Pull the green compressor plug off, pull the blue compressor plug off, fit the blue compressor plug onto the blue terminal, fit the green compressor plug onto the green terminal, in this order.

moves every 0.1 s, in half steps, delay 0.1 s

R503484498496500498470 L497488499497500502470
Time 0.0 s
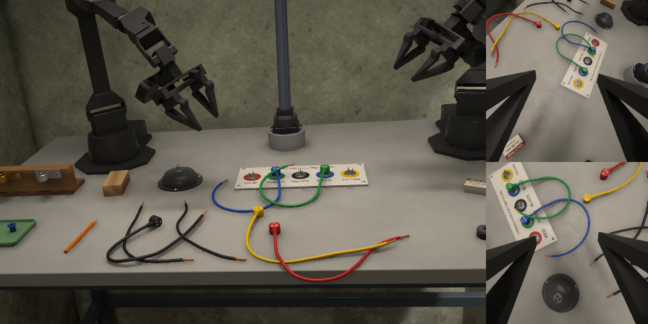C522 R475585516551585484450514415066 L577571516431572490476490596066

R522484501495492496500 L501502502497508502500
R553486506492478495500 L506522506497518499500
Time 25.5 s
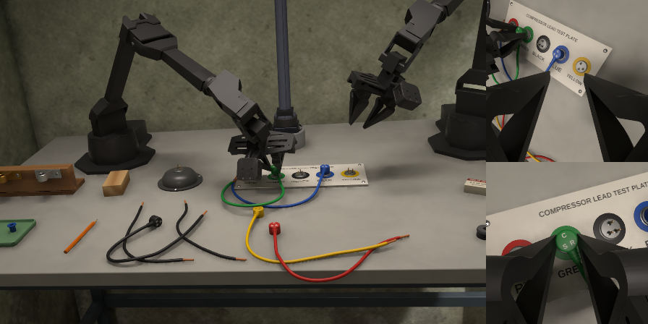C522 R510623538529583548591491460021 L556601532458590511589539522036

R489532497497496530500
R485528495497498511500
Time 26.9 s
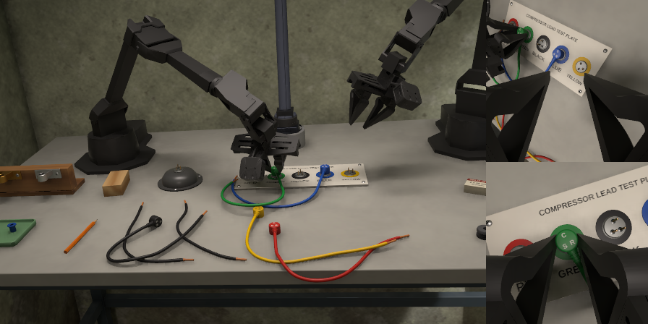C522 R510624538524584548592496461021 L556601532458590511589539522036

R487540501499498522500
R487542501499498526500
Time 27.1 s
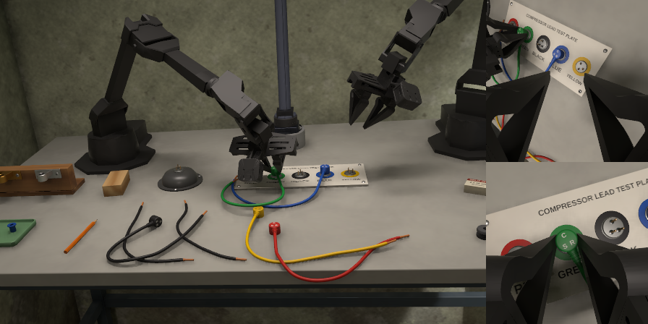C522 R510624538527584548592494460021 L556601532458590511589539522036

R486542499499496522500
R483536499499496510500
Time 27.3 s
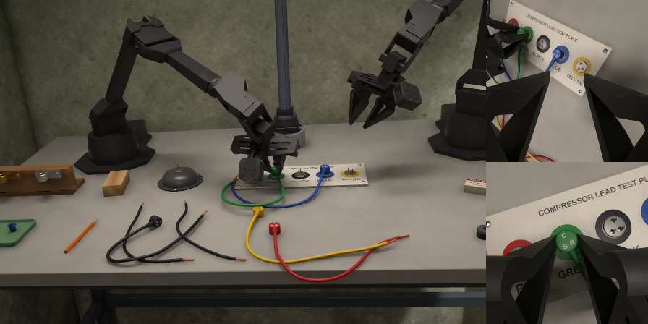C522 R510625538523585548592498460021 L556601532458590511589539522036

R479532496498498504500
R483536499
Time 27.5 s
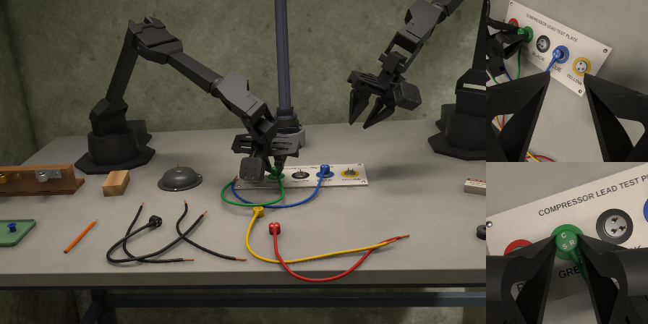C522 R510625538521585549592500460021 L556601532458590511589539522036

R486538499499498505500
R496516498499498503500
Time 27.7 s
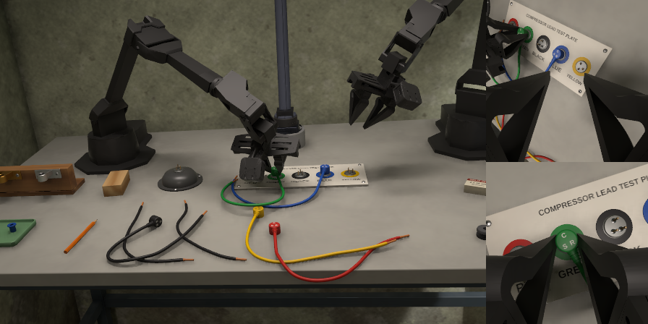C522 R510625538522585548592498461021 L556601532458590511589539522036

R507494496498500497500
R513482494499500494500
R515476493498500492500
R515474493
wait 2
R515474493498500492515
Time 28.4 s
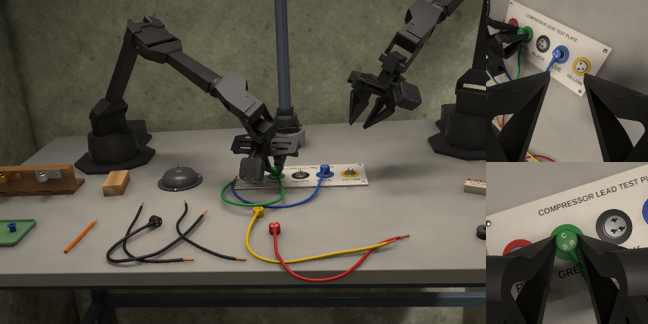C522 R510625538522585548592498461021 L556601532458590511589539522036

R514476492
hold
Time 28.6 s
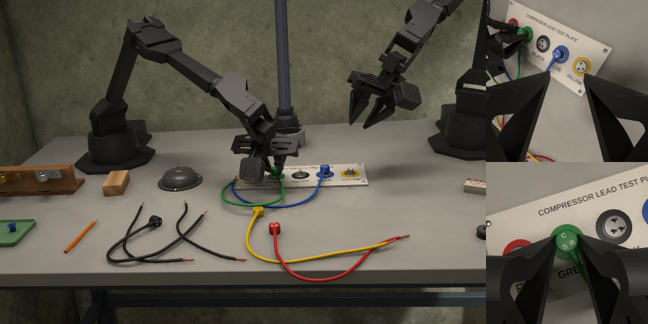C522 R510625538523584548592498461026 L556601532458590511589539522036

R509474492496500493500
R507458489
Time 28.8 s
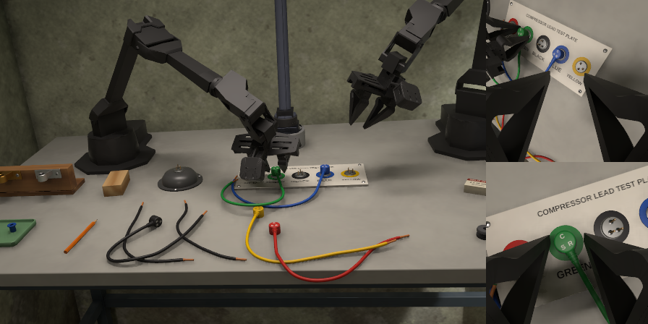C522 R510624538523584548592498461036 L556601532458590511589539522036

R504438484493502492500
R500422484
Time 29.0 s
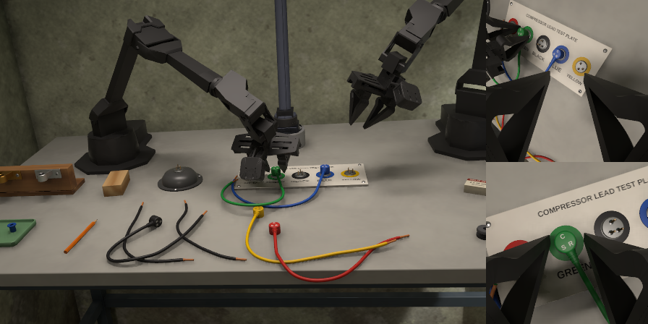C522 R510624538523584549592498461036 L556601532458590511589539522036

R492406484489506490500
R486394485482512485500
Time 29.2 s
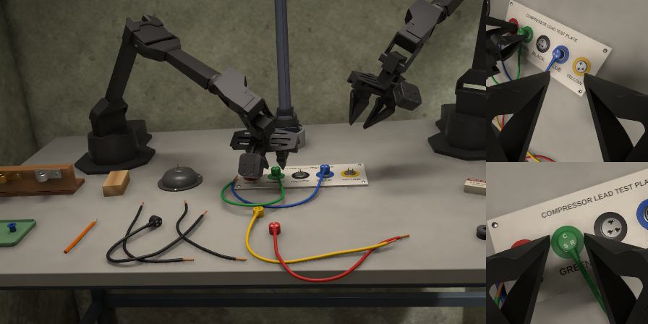C522 R509621538523585548592498461036 L556601532458590511589539522036

R479390489476516480500
R470392493471518475500
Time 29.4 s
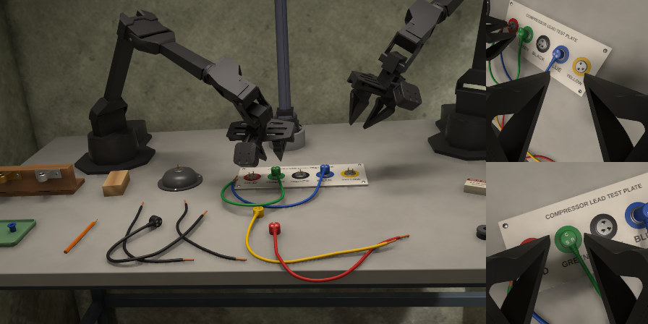C522 R508615537526586545591494458036 L556601532458590511589539522036

R460398496467518473500
R448406499467520473500
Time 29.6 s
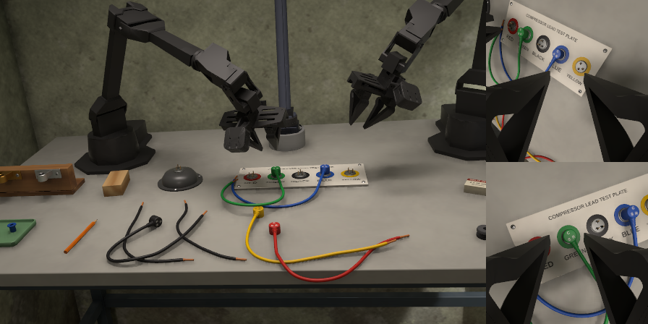C522 R506608537533587537588486455036 L556601532458590511589539522036

R441414503467520473500
R431426507468520475500
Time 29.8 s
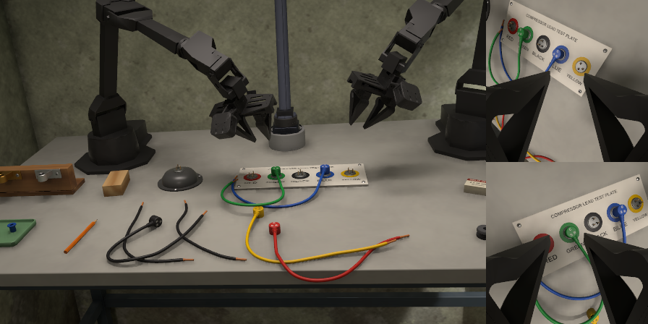C522 R502603537540587528585477452036 L556601532458590511589539522036

R431436509468520475500
R436448511472518477500
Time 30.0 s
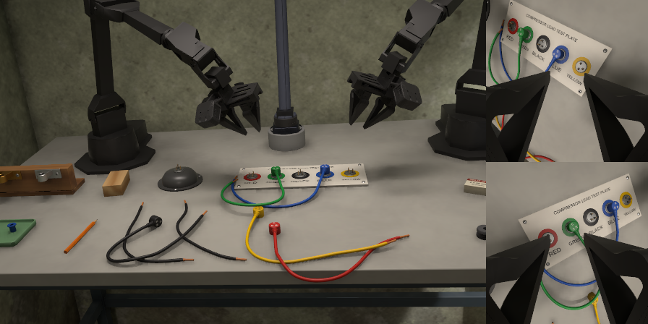C522 R496598538546587519581469450036 L556601532458590511589539522036

R449458508477514481500
R465470505
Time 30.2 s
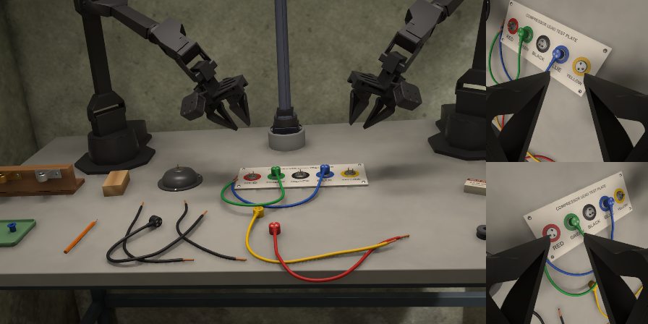C522 R491595539551585511576461448036 L556601532458590511589539522036

R481476500490506492500
hold
